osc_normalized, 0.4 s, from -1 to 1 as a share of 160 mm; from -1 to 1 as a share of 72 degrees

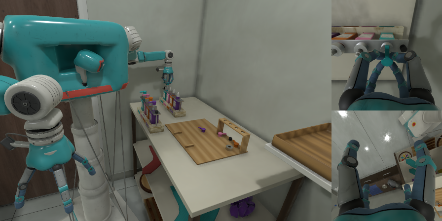R 485 -203 214, 0 0 -100, 0 100 0, 126, tips 0 -73 123, 72 0 123, 0 72 123, -72 0 123. L -167 707 182, 0 1 -100, -90 -43 -1, 17, tips 0 15 121, 14 0 121, 0 -15 122, -16 0 122. Base. Camera 867 -232 542, -68 62 -40, 66 75 4

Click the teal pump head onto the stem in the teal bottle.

[0.000, 0.000, 0.000, 0.000, 0.000, 0.000, -1.00, 0.000, 0.000, 0.000, 0.000, 0.000, 0.000, 0.000, 0.000, 0.000, 0.000, 0.000, 0.000, 0.001, -0.001, 0.058, 0.000, 0.000, 0.000, 0.96, 0.000, 0.000, 0.000, 0.000, 0.000, 0.000, 0.000, 0.000, 0.000, 0.000, 0.000, 0.000, 0.000, 0.000, 0.000]
